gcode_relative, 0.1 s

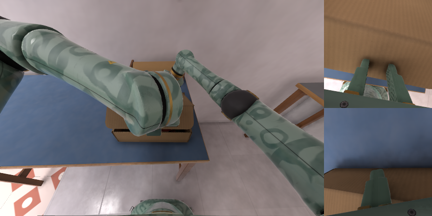R 662 -9 881, 5 44 -90, 1 -90 -44, 0. L 374 18 1002, 45 -1 -89, 0 -100 1, 30. Base. Head 0 49. Camera 177 0 1291, 66 0 -75, 0 -100 0

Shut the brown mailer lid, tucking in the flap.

T1 G91 G1 X-0.8 Y0.0 Z-0.2 A0.0 B0.0 C0.0 S0.3
T2 G91 G1 X-0.1 Y0.0 Z-0.5
